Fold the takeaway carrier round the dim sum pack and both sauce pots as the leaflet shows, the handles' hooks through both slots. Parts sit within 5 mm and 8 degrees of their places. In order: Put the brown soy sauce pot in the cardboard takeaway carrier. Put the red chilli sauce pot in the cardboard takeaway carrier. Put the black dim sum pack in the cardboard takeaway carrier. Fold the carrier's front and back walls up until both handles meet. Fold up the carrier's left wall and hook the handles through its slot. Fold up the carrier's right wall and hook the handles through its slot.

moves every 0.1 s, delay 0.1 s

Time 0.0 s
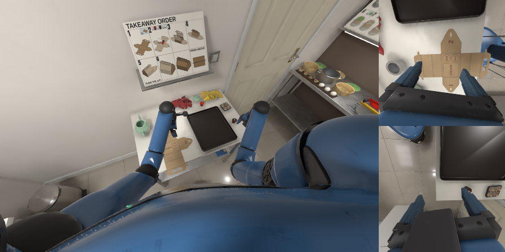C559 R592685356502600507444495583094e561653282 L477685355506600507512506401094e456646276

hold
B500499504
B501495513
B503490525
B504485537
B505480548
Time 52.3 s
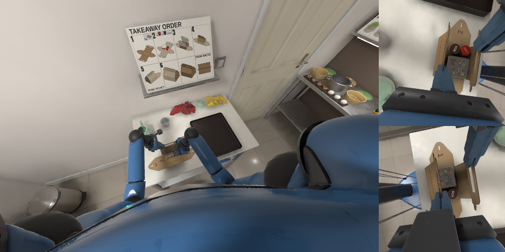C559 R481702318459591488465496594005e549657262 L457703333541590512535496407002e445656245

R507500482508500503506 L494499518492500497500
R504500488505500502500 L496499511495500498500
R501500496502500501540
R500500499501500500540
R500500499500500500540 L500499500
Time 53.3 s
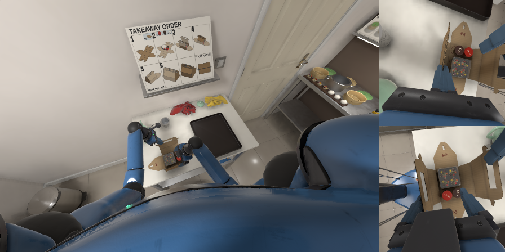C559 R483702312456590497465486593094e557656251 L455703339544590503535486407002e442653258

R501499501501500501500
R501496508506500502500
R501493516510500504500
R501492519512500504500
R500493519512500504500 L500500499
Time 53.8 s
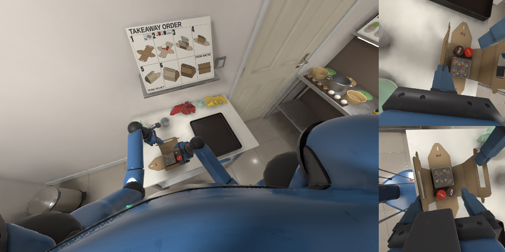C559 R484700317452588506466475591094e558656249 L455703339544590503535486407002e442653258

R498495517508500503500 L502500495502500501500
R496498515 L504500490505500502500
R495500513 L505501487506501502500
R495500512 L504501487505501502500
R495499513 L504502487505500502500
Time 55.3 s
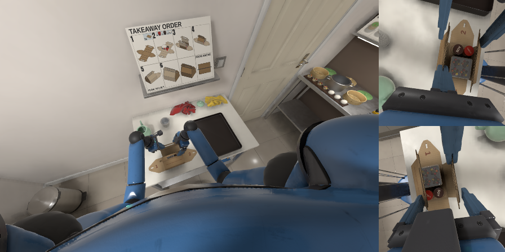C559 R480704330461591485465501594094e544656270 L458703331540591515536500407002e445656243

R500500500
hold
hold
hold
R501500500
hold
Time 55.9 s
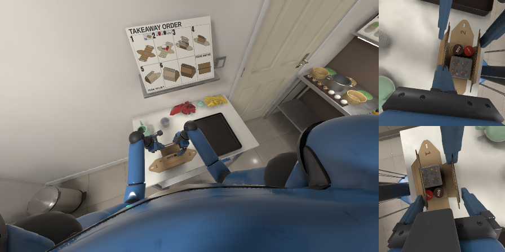C559 R480704329461591485465500594094e544656270 L458703331540591515535500407002e445656243

hold
hold
R500497500505500502500
R500493500509500504500
R500492500510499504500
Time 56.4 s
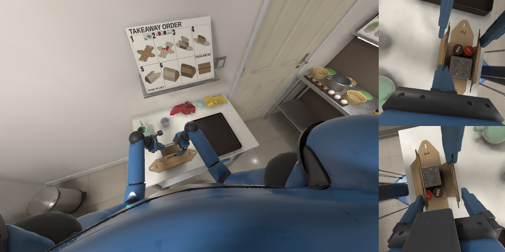C559 R481703329459591489465495594094e545656268 L458703331540591515536500407002e445656243

R500492500512499504500
R500492498515500506500
R502491496517500507500
R503493492512500505500 L500500502498500499500
R504495489 L498500504496500499500
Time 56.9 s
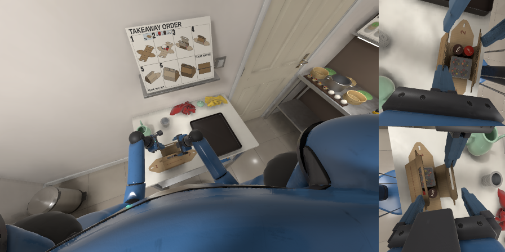C559 R481698328450586512466468588094e553657256 L458703331540591515536500407002e445656243

R505497488 L497501506496500499500
R505498489 L497501507496500499500
R504499488 L498501506495500498500
R504499487 L498501505494500498500
R505500487 L498501504495500498500
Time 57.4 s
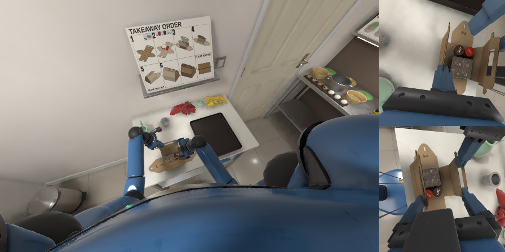C559 R484697322449585514466466588094e558656249 L456704334543590507536490407002e444655250

R505500487 L498500505495500498500
R506501484 L498501506494500498500
R507502481 L497502507494500498500
R507503480 L497502508494500498500
R507504480 L497502508494500498500
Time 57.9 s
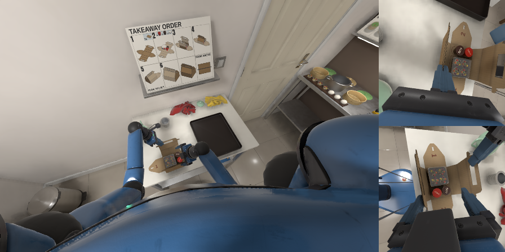C559 R487697313449585514466466588094e564654242 L455705337547588497535479409002e442653259

R508505481 L498502507494500498500
R508506481 L498502506495500498500
R507506481 L498502506495500498500
R507504482499500500466 L498502505496500499500
R504491489495500498500 L498501503498500499500
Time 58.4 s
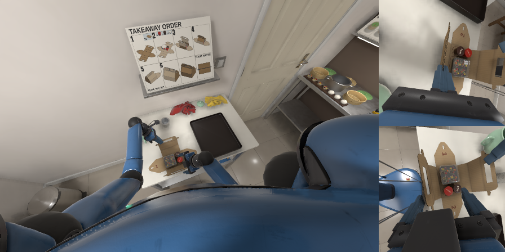C559 R491700302449585514466466588094e572651234 L454706341550585487534467412002e439649270

R500477498491499496460 L499500501
R495478508488496495460
R491487516487492495460
R488495521488489496460
R486502524490487496460
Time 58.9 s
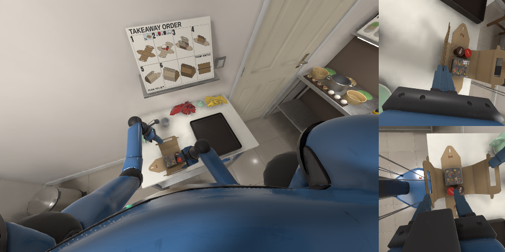C559 R489692305456589493457485589050e563655243 L453706342551585486534466412002e439648272

R486508523491486496463
R487513519491485497500
R488519514494484499500
R489523510497483501500
R489526506499482501500
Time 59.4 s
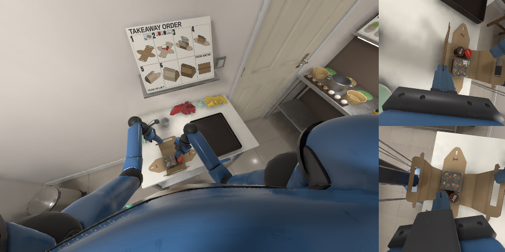C559 R482700315466588468433501574002e547656266 L453706341551585486534466412002e439648271

R490528504499483501500
R491528503499484502500
R491525503499485502500
R495515502500490501500
R499505501
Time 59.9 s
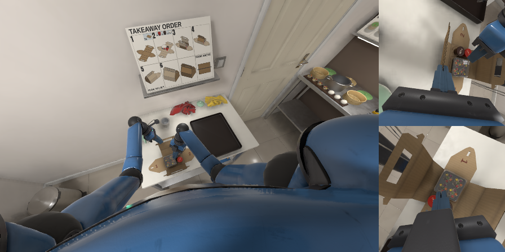C559 R476715317475586456413500549002e538654278 L453706342551585486534466412002e439648271

hold
hold
hold
hold
R500506501497500502500
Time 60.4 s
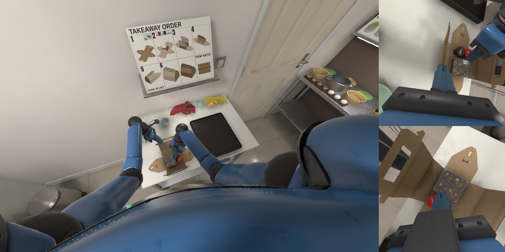C559 R476715317476587456412500548002e537653279 L453706342551585486534466412002e439648272

R501511502494501503500
R501511502494501503500
R501509501
R500507500
R500506499500500500500
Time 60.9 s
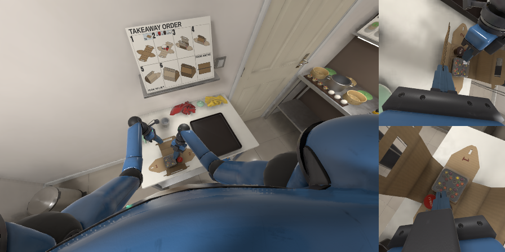C559 R477720318472582450413500549002e536652282 L453706341551585486534466412002e439648271

R501505500
R501505501
R501505502
R501504503
R501504503
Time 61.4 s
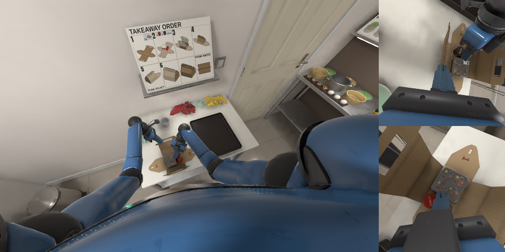C559 R477721319471582450413499549001e535652284 L453706342551585487534466412002e439648272

R501502502
R500499499
R499494496500501499540
R497488495501503499540
R495486496502508498540
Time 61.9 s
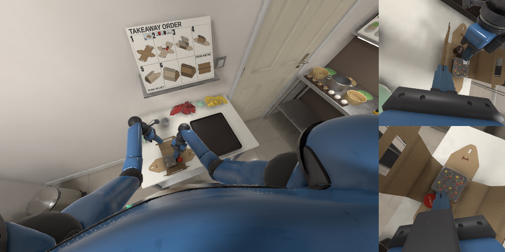C559 R477719318472582450413500550002e536652283 L453706341551585486534466412002e439648271

R492490496504516495540
R490495496506523493540
R489498496507527492540
R489499497507527492540
R489499497507527493540
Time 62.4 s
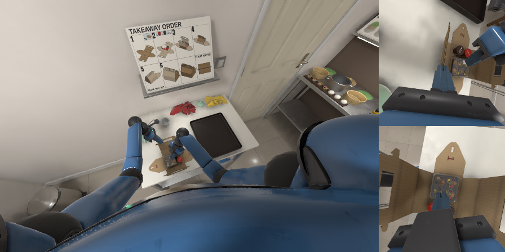C559 R472715316467590472439502579002e541655272 L453706342551585486534466412002e439648272

R490498497506525494540
R494499498503515496540
R498500500501505498540
R499500501500501500540
hold
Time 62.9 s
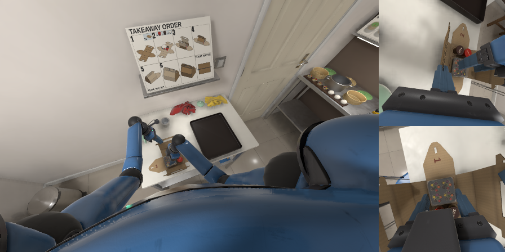C559 R468715316468594488465500594073e544656266 L453706342551585486534466412002e439648272

hold
hold
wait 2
R498510499
R497520498
R497520498
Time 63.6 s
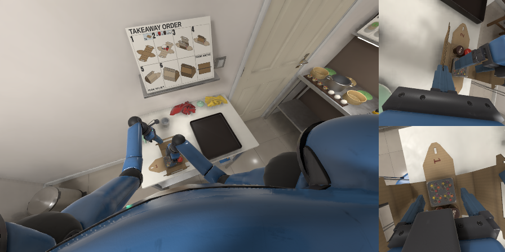C559 R468717315468594488465500593091e543656266 L453706342551585486534466412002e439648272

R497516499
R498512500
R500509500
R500505500
hold
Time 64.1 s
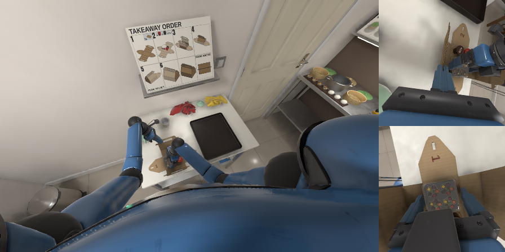C559 R467726315468594488464500593091e542656267 L453706342551585486534466412002e439648271

hold
R500499500500499500485
hold
hold
hold
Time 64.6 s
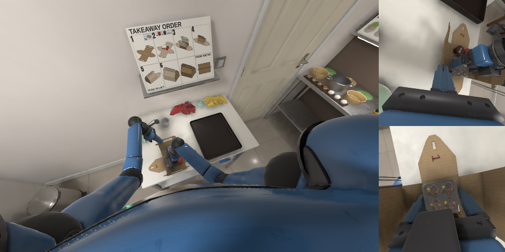C559 R467726315468594487464500593080e542656268 L453706342551585486534466412002e439648271

R501500500
R501500501
R501500501500500500512
hold
R500500501
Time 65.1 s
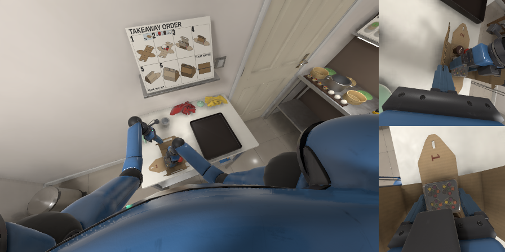C559 R467726315468594487464500593080e542656268 L453706342551585486534466412002e439648272

hold
R500500500
hold
R500498500
R500488500
R501477500
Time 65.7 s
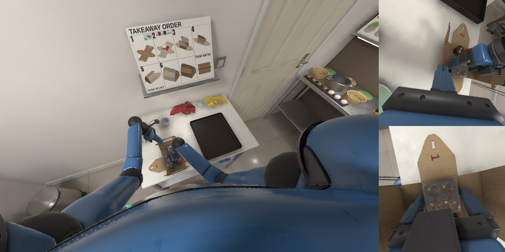C559 R467726315468594487464500593092e542656268 L453706342551585486534466412002e439648271

R506466501501500501500
R511458502501500502500
R515453502500500503500
R518452501501500504500
R523460493505500505500
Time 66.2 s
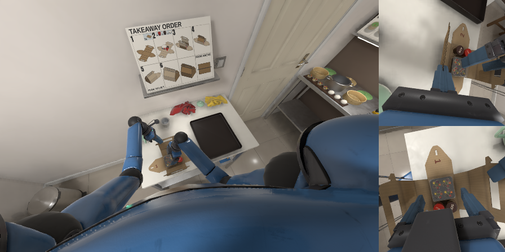C559 R471706316465593489464498593092e546656264 L453706342551585486534466412002e439648272

R527471482509500506500
R530483473512499507500
R530492469514499508500
R525501474513500507500
R518510483510500505500
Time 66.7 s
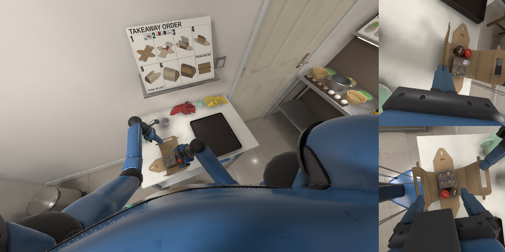C559 R486692306454589505465476591092e564655243 L453706342551585486534466412002e439648271

R508520496506500503500
R499525506
R497518507
hold
hold
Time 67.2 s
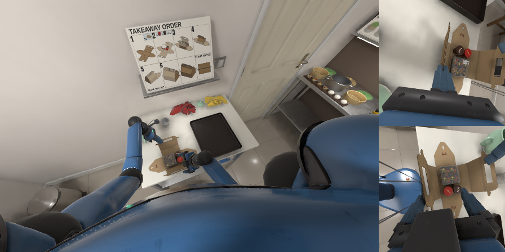C559 R490701304449585514466466588092e571651234 L453706341551585486534466412002e439648271

hold
hold
hold
hold
R498500506 L501499498501500501500
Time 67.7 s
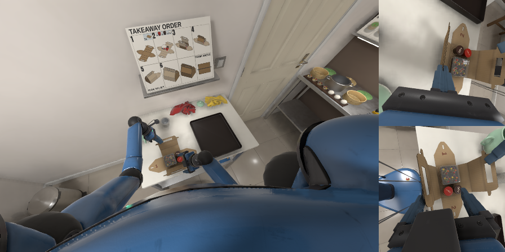C559 R490701304449585514466466588092e571651235 L453706342551585486534466412002e439648272

R496500511 L502498495503500501500
R495498513 L503497492505500502500
R495495514501500500500 L504496490506500502500
R495494513 L504496489506500503500
R495495513501500501500 L504496489506500503500
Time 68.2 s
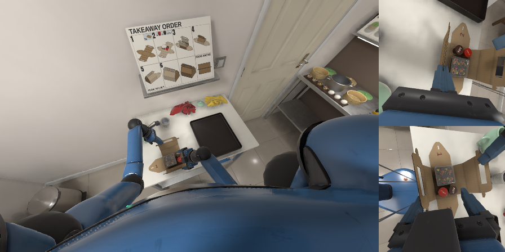C559 R488700309449585514466465588092e567653238 L455705339548587493535473410002e441651264

R495496514502500501500 L504497488506500502500
R495497514503500501500 L505498487506501502500
R495498514504500501500 L506498487506501502500
R495499513504500501500 L505498487506500502500
R495500512 L505499488506500502500
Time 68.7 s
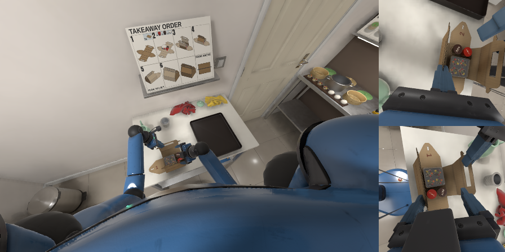C559 R485698317448583518467461586092e563655242 L457703332544590504536487408002e444655251

R496501511 L505500488506500502500
R496501511 L504500489506500502500
R496502510498500500500 L504500490505500502500
R497506507489500496500 L503500493503501501500
R498510504480500492500
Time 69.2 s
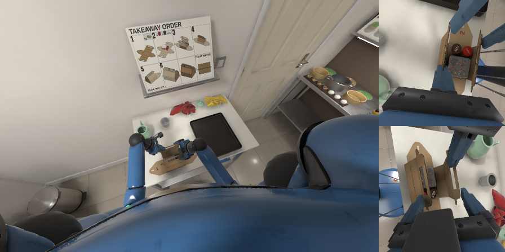C559 R483699324447583518467461586092e559656247 L459702326540591515537499407002e446657238

R499511503476500490500
R499510502477500491500
R500506501485500494500
hold
hold
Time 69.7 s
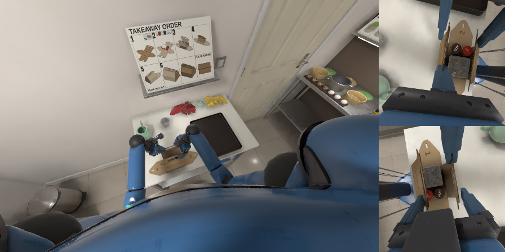C559 R482704324460591485464499593092e547656265 L460702325540591515536500407002e446657237

L501500498500500500500
L500500499
hold
hold
R500501499500500500488 L501500498
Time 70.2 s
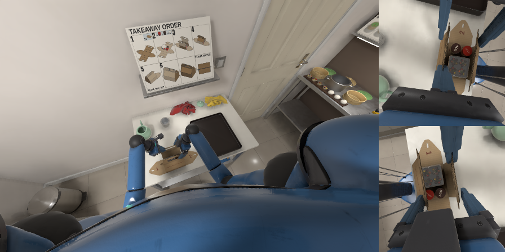C559 R482704325461591485464500593092e547656266 L459702326539591516536501407002e446657238

R501501497500500500478 L502500495
R501501497500500499500 L503501493
R501501497501500499468 L503501493
R501501497501500499500 L503501493
R501502498 L503501494499500500514
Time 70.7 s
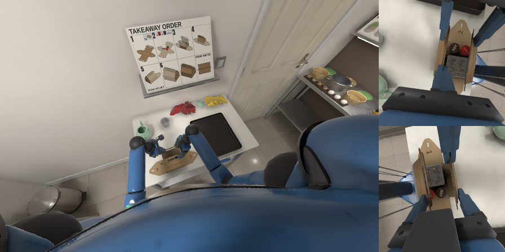C559 R483704324462591485464500593069e547656265 L460703323539591516536501407002e446657235

L501501497499500500506
R500501499 L501501499499500500530
L500500500
hold
hold
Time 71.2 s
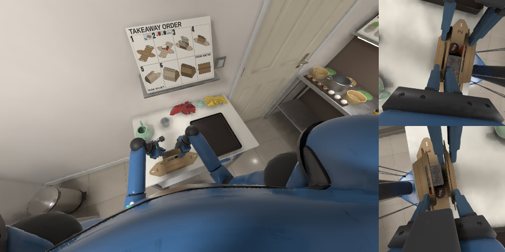C559 R483705323462591486464500593060e548656264 L461703321539591515536500407009e446657233

hold
R500500500
L500498500
L499487500
L496476498501500499536
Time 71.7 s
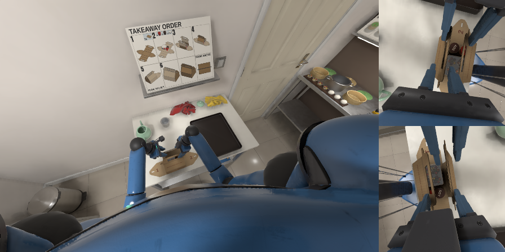C559 R483705323462591485464500593060e548657264 L461703321539591515536500407032e446657233

L487479489501500497500
L478489479501500495500
L471499473503500493500
L468509470503501493500
L477523473502501494500
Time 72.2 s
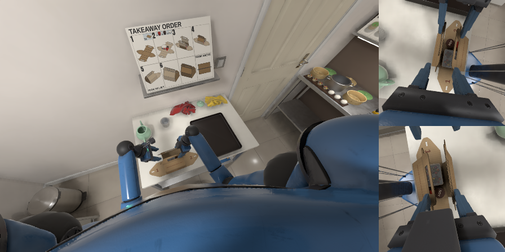C559 R483705323462591485464500593060e548657264 L452695313546587518537500407061e448657227

L489537479502500495500
L499546484501500497500
L505547489500500498500
L511539496
L515530502
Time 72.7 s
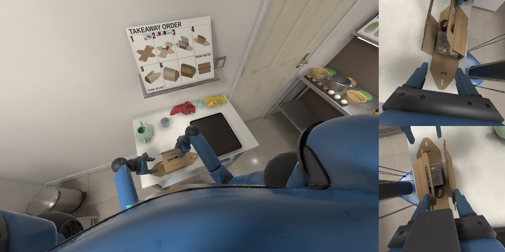C559 R483705323462591485464500593060e548657264 L447715303554582520536500407068e453656222

L515523505
L512519504
L506513502
L502508501
L500504500
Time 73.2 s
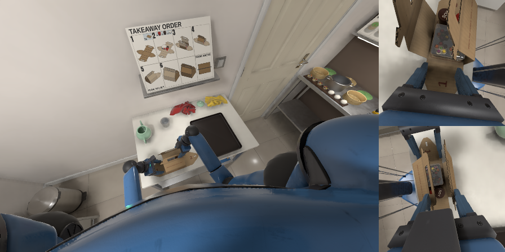C559 R483705323462591485464500593060e548657264 L453728304554582520536499407068e451656222

hold
hold
hold
R501500497500501499496
R502500493500501499490
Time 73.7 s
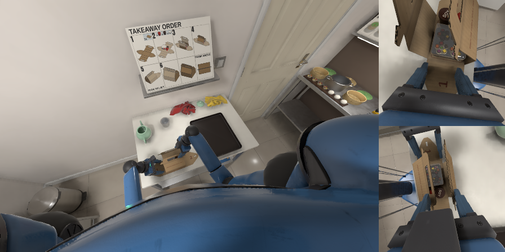C559 R483705323462591485464500593060e548657264 L453728305554582521536500407067e451656223

R503501491500500499490
R502501492500500500490
R501501495500500500500
hold
hold
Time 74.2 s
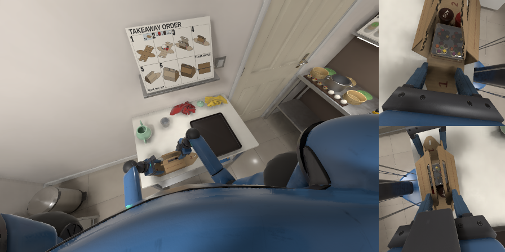C559 R484705319463592486465500594050e550657261 L453728305554582521536500407067e451656223

hold
hold
R501503497500500499491
R502505495
R501504496500500499500
hold
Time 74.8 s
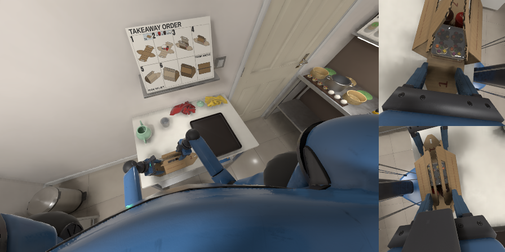C559 R485706318464592486465500594050e550657260 L453728305554582521536500407067e451656223

R500501500
hold
hold
hold
R500500500500500500505
hold
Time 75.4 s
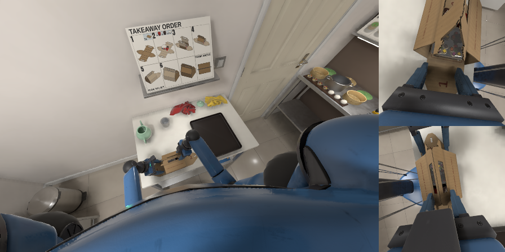C559 R485706317464592486465500594041e551657260 L453728305554582521536500407067e451656223

hold
R501502498498500499490
R502504495497500497490 L500504500
R501505495498500497490
R500506497500500498490
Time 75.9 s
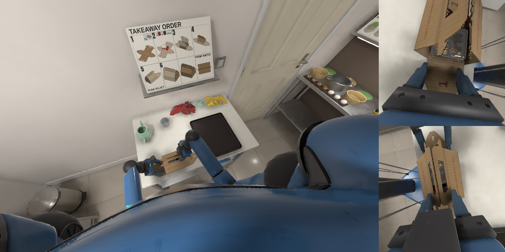C559 R485707316467593484465503593047e550657260 L453728305554582521536500407067e451656223

R500507498502500499500
R500507498504500500500
R500507499503500500500
R500506500
R499505500
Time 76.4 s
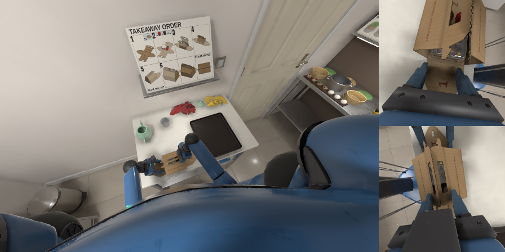C559 R486710315468594488465500594040e552657258 L453728305554582521536500407067e451656223

R499503500500500500490
R499502500500500500490
R499502500500500500490
R499502500499500500490
R499502500499500500490
hold
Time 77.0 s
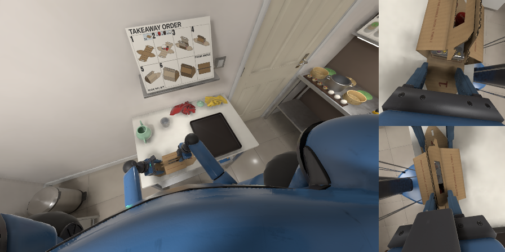C559 R486711315468594488465500594030e552657258 L453728305554582521536500407067e451656223

R499502500500500500490
R499502500500500500490
R499502500500500500490
R499502500499500500490
R499502500499500500493
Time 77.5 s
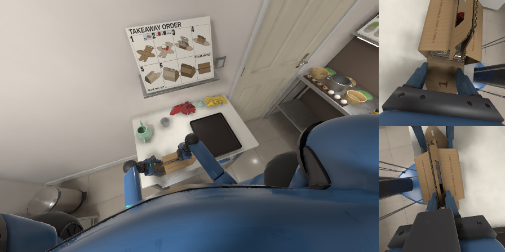C559 R486711315468594489465499594014e552657258 L453728305554582521536500407067e451656223

hold
hold
hold
R499501501
hold
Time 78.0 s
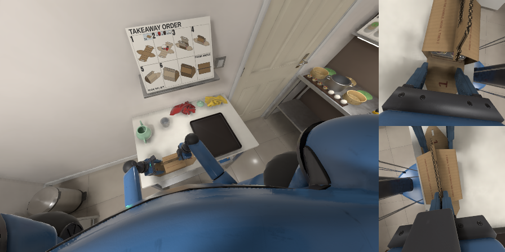C559 R486711315468594488465500594009e552657258 L453728305554582521536500407067e451656223

hold
hold
hold
hold
hold
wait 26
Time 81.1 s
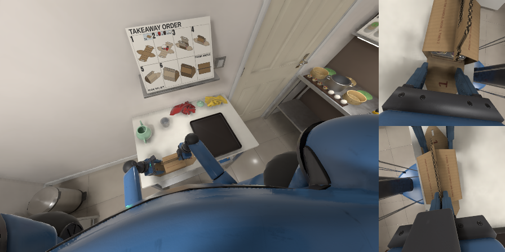C559 R486711315468594488465500594008e552657258 L453728305554582521536500407067e451656223

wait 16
R500501498
R501501496
R501501495
R501501496
R500502500
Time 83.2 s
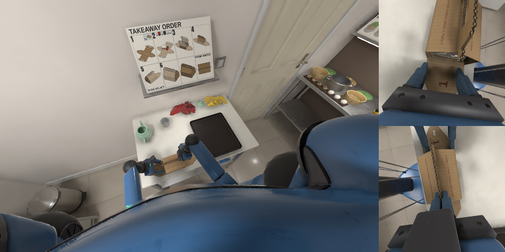C559 R486711313468594488465500594008e553657257 L453728305554582521536500407067e451656223

R498502504
R497501506
R497501506
hold
hold
